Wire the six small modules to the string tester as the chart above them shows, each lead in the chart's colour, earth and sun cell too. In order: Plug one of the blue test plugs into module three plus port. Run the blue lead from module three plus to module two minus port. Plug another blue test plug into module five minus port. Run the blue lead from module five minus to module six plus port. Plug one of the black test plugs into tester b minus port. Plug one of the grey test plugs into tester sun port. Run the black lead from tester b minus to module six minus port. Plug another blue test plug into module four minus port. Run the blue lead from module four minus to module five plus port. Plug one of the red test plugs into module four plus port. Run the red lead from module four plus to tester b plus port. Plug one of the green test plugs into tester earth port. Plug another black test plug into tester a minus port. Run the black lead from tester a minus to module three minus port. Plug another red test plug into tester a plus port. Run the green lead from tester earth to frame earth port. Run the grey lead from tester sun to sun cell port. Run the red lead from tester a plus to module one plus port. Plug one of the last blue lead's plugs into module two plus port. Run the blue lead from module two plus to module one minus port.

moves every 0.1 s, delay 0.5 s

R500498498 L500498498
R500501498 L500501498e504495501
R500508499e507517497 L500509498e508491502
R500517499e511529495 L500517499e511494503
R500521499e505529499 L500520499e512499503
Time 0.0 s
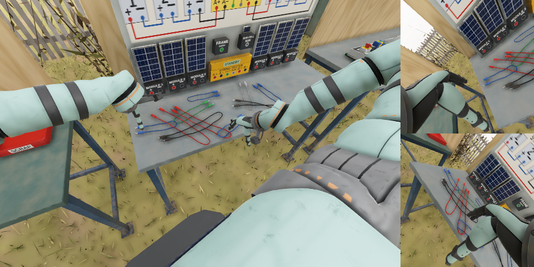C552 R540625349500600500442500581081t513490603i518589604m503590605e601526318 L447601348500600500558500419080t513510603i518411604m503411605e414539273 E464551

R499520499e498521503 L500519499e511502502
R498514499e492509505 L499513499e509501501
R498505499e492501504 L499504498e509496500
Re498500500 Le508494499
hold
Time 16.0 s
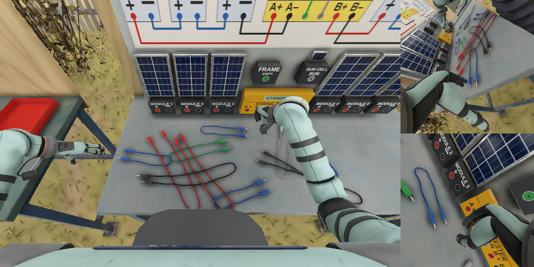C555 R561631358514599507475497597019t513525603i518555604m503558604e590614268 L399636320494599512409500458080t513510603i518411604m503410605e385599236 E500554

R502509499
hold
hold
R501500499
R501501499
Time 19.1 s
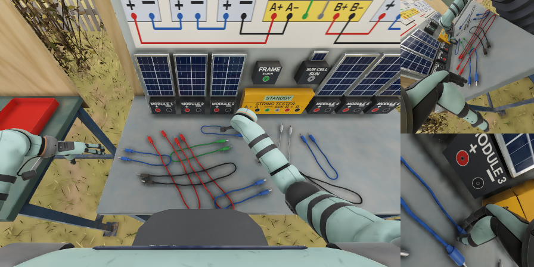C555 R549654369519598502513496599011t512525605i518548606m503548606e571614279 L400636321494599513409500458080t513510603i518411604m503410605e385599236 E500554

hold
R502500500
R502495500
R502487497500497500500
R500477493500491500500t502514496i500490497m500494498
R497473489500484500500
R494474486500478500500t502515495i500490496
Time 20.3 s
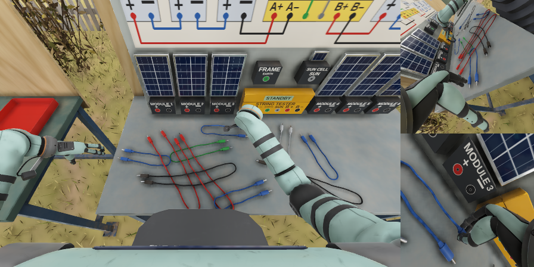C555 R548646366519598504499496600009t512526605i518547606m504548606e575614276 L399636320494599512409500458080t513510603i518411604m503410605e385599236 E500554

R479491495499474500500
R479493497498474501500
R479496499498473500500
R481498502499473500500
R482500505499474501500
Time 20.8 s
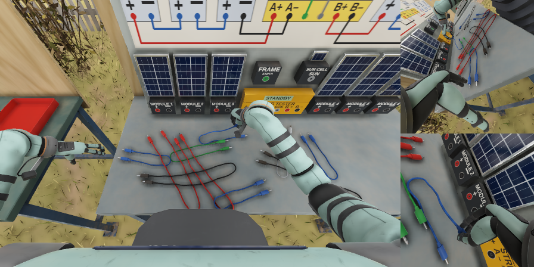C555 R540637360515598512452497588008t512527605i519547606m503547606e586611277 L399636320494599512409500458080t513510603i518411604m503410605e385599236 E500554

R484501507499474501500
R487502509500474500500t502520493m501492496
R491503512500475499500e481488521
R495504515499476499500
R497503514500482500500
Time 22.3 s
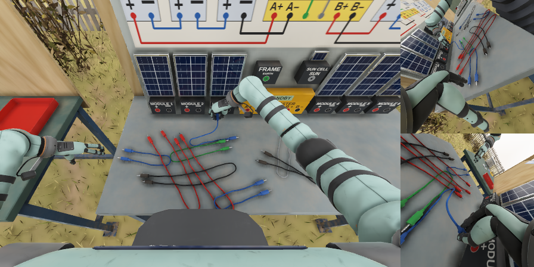C555 R520637369500599517400500500009t512526605i518547605m504547605e576593300 L399635320494599513409500458080t513510603i518411604m503410605e385599236 E500554

hold
hold
R501498499
R500498499503501500500
R499497500507503500500t502515496m500494497
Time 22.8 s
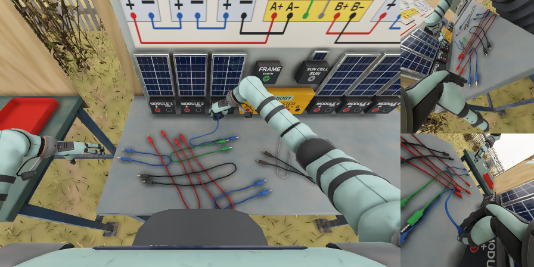C555 R520638369500599517400500500009t511526604i519547606m504548606e576593300 L400635320494599512409500458080t513510603i518411604m503410605e385599236 E500554

R499497500506503500500
R499498500
R500499501501500500500
R501499502
R501499502
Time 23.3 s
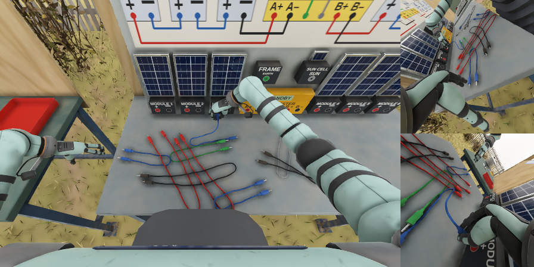C555 R520637369500598518400500500009t511526604i519547606m504548606e577594299 L399635320494599512409500458080t513510603i518411604m503410605e385599236 E500554

R501498502
R501498502
R501498503
R501498502
hold
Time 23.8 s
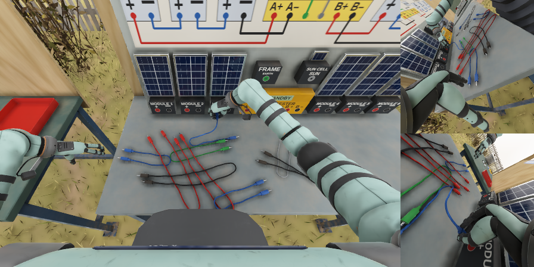C555 R520637371501597524400500503009t511526605i519547606m503547605e577595298 L399635320494599512409500458080t513510603i518411604m503410605e385599236 E500554

hold
R501499500
R501499501
R502498503t502516494
R502498504t502518494i498490496m500493497
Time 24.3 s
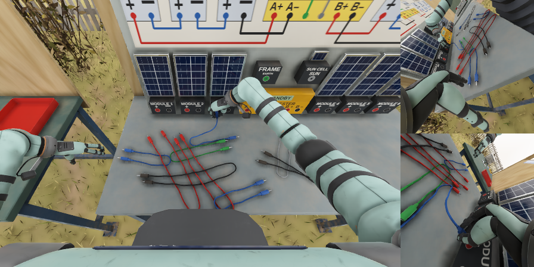C555 R520637372501597524400500503009t512526605i519547606m503548606e576594299 L399635320494599513409500458080t513510603i518411604m503410605e385599236 E500554

Rt502520493i498488495
Rm501492496
Rt501520493
hold
hold
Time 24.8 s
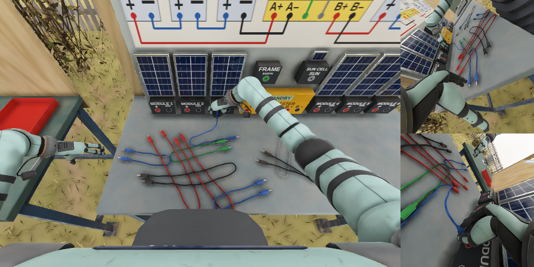C555 R520637373501597524400500503009t513527605i519547606m503548606e576594300 L400635320494599513409500458080t513510603i518411604m503410605e385599236 E500554

hold
R502500502
R502500503
hold
hold
hold
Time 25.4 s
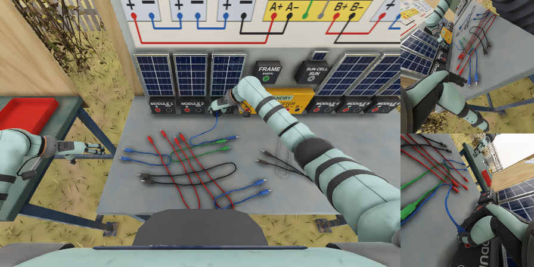C555 R520637374501597524400500503008t513527605i518548606m504548605e575593301 L400635320494599513409500458080t513510603i518411604m503410605e385599236 E500554

hold
hold
R502499501t500515495i499490496m500494497
R502499502t500505499i500497499m500498499
R501498503t500499500i500501500m500501500
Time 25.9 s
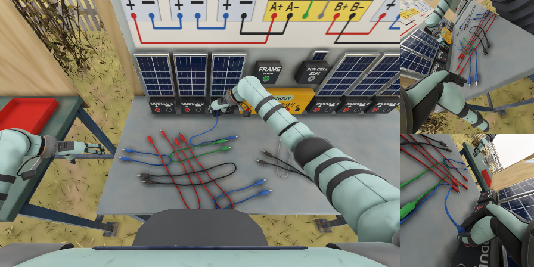C555 R520637374501597524400500503008t512527605i518548606m504548605e575593301 L400635320494599512409500458080t513510603i518411604m503410605e385599236 E500554

R501499502500500500500t500499500i500501500m500501500
R502500498496498500500t499498500i500502500m500502500
R503500493493497500500t499498500i500502500m500502500
R502499493495498500500t500496500i500506500m500506500
Rt500498499m500506499
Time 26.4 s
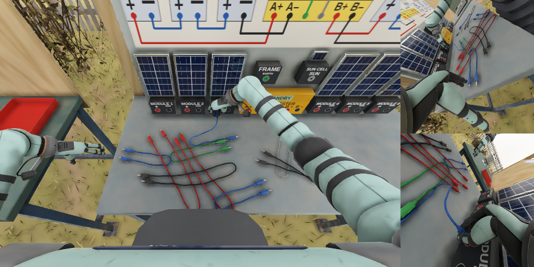C555 R520637375501597524400500503009t512527605i518548606m504548605e575593301 L400635320494599513409500458080t513510603i518411604m503410605e385599236 E500554

Rt500500499m499504500
Rm499501500
Rt500504500i500495499m499497500
Rt500505501i500493500m500495500
R502498500m500495500
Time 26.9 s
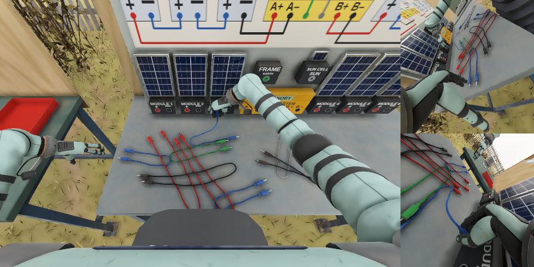C555 R520638373500598518400500500017t512523605i518552606m504552606e574591302 L400635320494599512409500458080t513510603i518411604m503410605e385599235 E500554

R502498499t500505500i500494500m500495500
Rt500506500i500498500m500494500
Rt501509497i499493497m500497498
Rt503523490i499484493m501493496
Rt505534481i498477488m501489493
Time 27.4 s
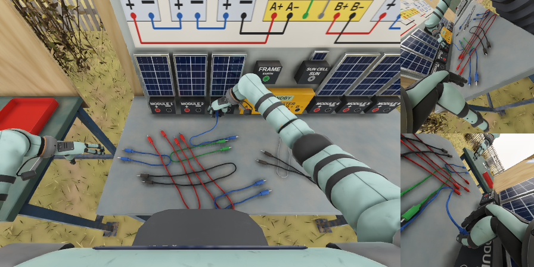C555 R520638373500598517400500500015t512525604i518552606m503554605e574591302 L399635320494599512409500458080t513510603i518411604m503410605e385599236 E500554

R501499500t505532483m501488494
R502498502t504526487i497482491m500489495
R503498505t504528486i497480490
R504499508t504531484i497478489m500487494
R504499510500500500500t505534481i497476487m501486493
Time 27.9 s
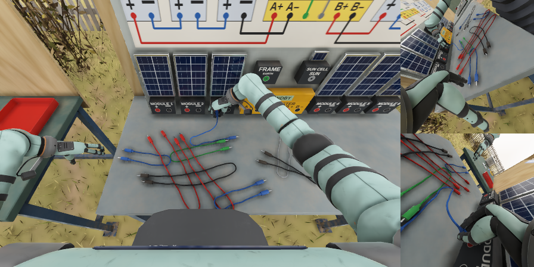C555 R521637373500598517400500500008t512529605i518548605m503551605e574591302 L400635320494599513409500458080t513510603i518411604m503410605e385599236 E500554

R505499512t505535479i496474486m501485493
R506499513m501486493
R506500511t505535479
hold
R505500510
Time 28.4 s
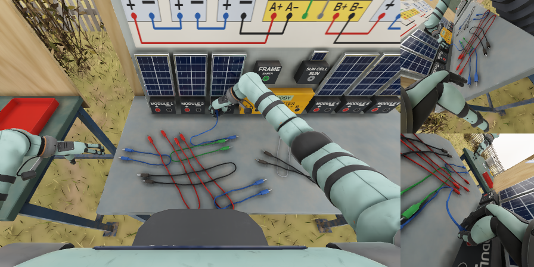C555 R521637374500598517400500499006t513530604i519547605m503551605e572590304 L400635321494599513409500458080t513510603i518411604m503410605e385599237 E500554

R503500509
R501500504
R500500499
R500500499
hold
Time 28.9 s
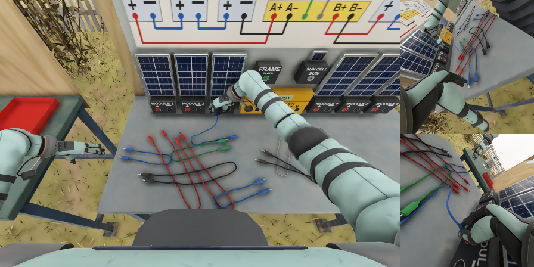C555 R522637377500599517400500498006t514532604i520549606m502552606e571588307 L400635321494599513409500458080t513510603i518411604m503410605e386599238 E500554

hold
hold
R500498501t504527486i497479490m502489495
Rt501510497i499493498m501496499
R501497500t500499500i500501500m500501500
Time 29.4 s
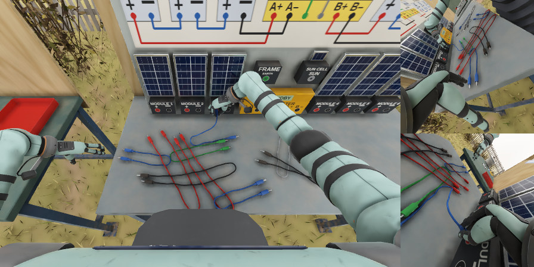C555 R521637375500599517400500499006t513532604i519548606m502552606e572590304 L400635320494599513409500458080t513510603i518411604m503410605e385599236 E500554

R501496499i500501500m499502500
R501493497t500499499i500502499
R501489494500501500500t500499499i500502499m499502499
R502485488500507500500t500495500i500507500m500505500
R503483483500513501500t500491501i499509500m501508500
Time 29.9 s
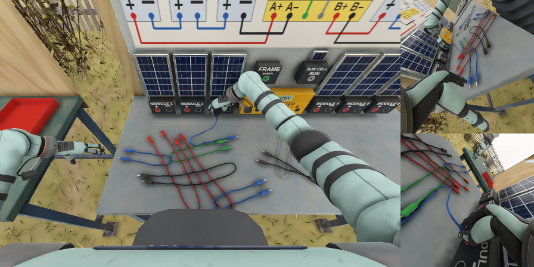C555 R521637375500599517400500499006t513531604i519548606m503551606e572590304 L399635320494599513409500458080t513510603i518411604m503410605e385599236 E500554

R505487480500519501500m501505500
R508493480500523501500i499503500m501501500
R510497482499524502500m501499500
R511501484499524502500
R513505486500525501500
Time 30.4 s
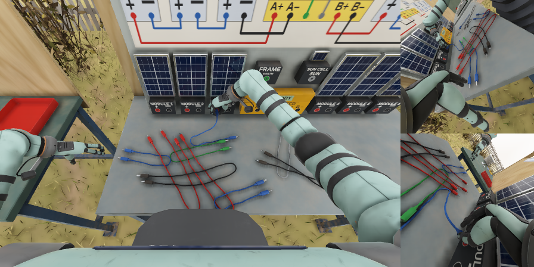C555 R521633372501599517400501504014t513528604i519553606m501555605e577591301 L400635320494599512409500458080t513510603i518411604m503410605e385599235 E500554

R514507487500525501500
R515509488500525501500e501517478
R515511490500525501500e496518478
R513513492500524501500
R512515493500524501500
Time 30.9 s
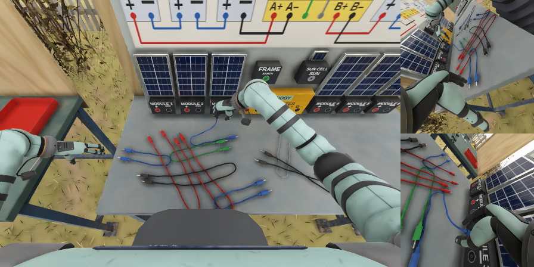C555 R525630363506599515411499545026t513521605i518559606m503559605e588599291 L399635320494599513409500458080t513510603i518411604m503410605e385599236 E500554

R510517495500525501500
R508517497500524501500
R505514498501520500500
R502510498501514500500
R501504498500508500500
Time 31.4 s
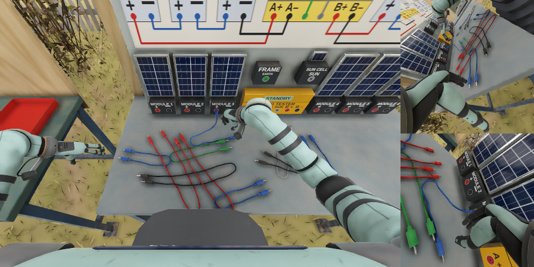C555 R533636357511599511442497581026t513520605i518559606m503559605e589608279 L399636320494599513409500458080t513510603i518411604m503410605e385599236 E500554

hold
R501499499
hold
R501499499
R501504499
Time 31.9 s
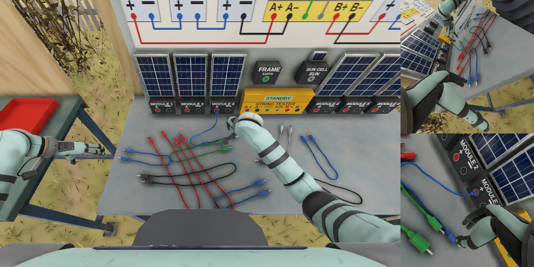C555 R536645356512599507478496597026t513520605i518559606m503559605e581615272 L399636320494599512409500458080t513510603i518411604m503410605e385599236 E500554

R501510498
R501512498501500499500
R502513499
R502512499
R501509499
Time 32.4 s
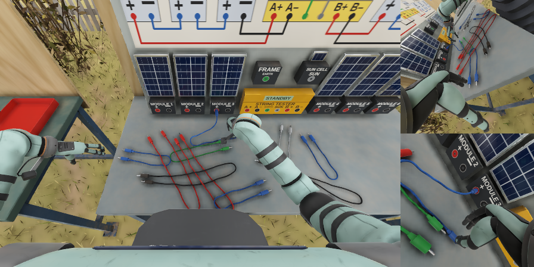C555 R536646356513599506480496598026t513520605i518559606m503559605e580615272 L399636320494599512409500458080t513510603i518411604m503410605e385599236 E500554

R501505499
R501502499
R501501499
R501501499
Rt501499500
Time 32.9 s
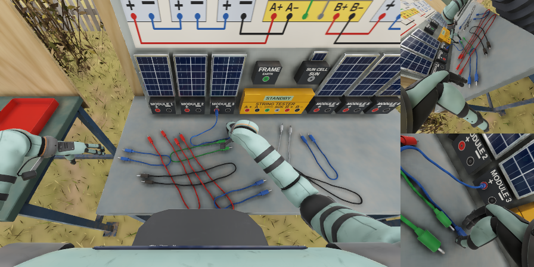C555 R537654355514599507480496598026t513520605i518559606m503559605e580616271 L399636320494599512409500458080t513510603i518411604m503410605e385599236 E500554

hold
Rt501502500i500495500m500497500
Rt501504501i500493500m500495500
Rt501504500i500493499m500495500
Rt501506500i500492499m500495500
Rt501507500i500494500m500495500
Ri500495500m500494500
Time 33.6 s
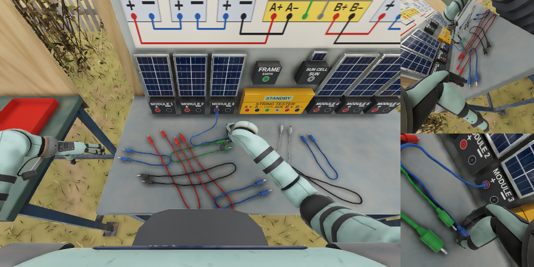C555 R537654356514599507480496598026t512521604i518559606m503559605e580616271 L399636320494599513409500458080t513510603i518411604m503410605e385600236 E500554

Rt501507500i500494500m500494500
Rt501503499i499499499m500494499
Rt501506499i499497499m500499499
Rt502513496i499493497m500498498
Rt503520494i499489496m500496498
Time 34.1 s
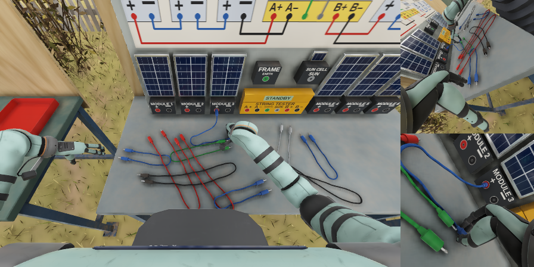C555 R537654356514599507480496598014t512524605i518549606m503551606e580616271 L399636321494599513409500458080t513510603i518411604m503410605e385600237 E500554

Rt503524491i499486494m501494497
hold
Rt503522492
Rm500493497
R501497500
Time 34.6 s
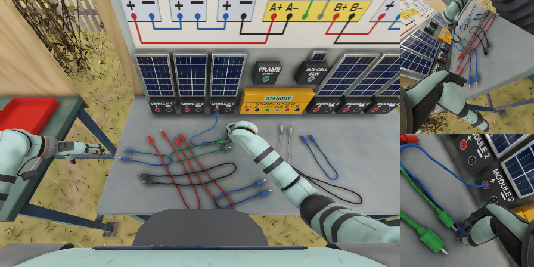C555 R537654356514599507480496598010t512526605i518547606m503548605e580616271 L400636321494599513409500458080t513510603i518411604m503410605e385600236 E500554

R502492498
R507486490
R513484479500500501500
R519488469
R522494464500499501500
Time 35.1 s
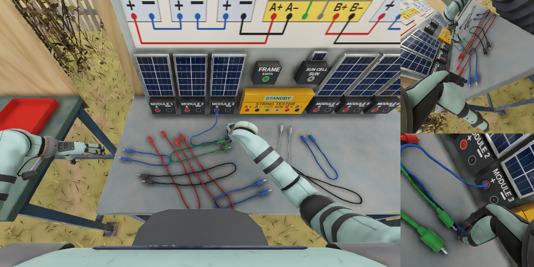C555 R537654356514599507480496598008t511527605i517547606m504548605e580616271 L399636321494599513409500458080t513510603i518411604m503410605e385600236 E500554

R521500466e524500470
R519505471499500501500
R513509481
R507511490
R502509496
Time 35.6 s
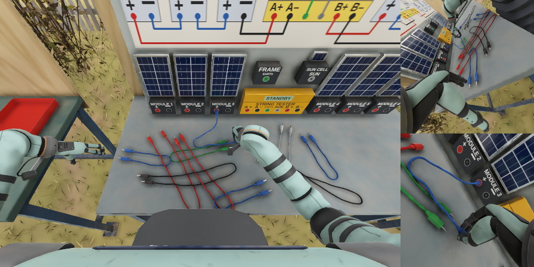C555 R543649345513599507480495598008t511527605i517547606m504548605e585618263 L400636320494599513409500458080t513510603i518411604m503410605e385599236 E500554

R501506499
hold
hold
R501499499
hold
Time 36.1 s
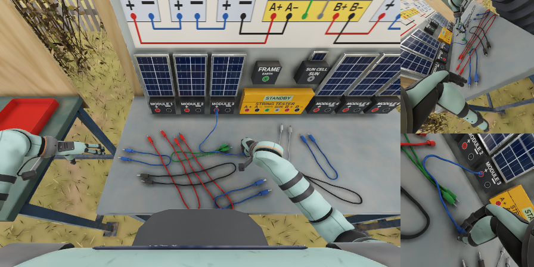C555 R549653334511599506480496598008t512527605i517547606m504548605e593618250 L399636320494599513409500458080t513510603i518411604m503410605e385599236 E500554

Rt502516495i500489496m500495498
Rt501506499i500496499m500498500
Rt500499500i500501500m500501500
Rt500499500i499501500m500501500
Rt500499500i499502500m500502500
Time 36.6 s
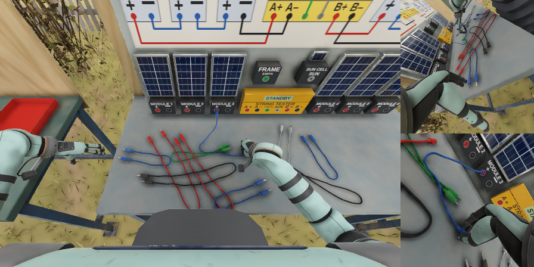C555 R549654334511599506480496598008t512527605i517547606m504548605e594618250 L399636320494599513409500458080t513510603i518411604m503410605e385599236 E500554

Rt500498500i499502500m500503500
Rt500495499i500507499m500506499
Rt501492499i500510499m500508500
Ri501507499
Rt501499500
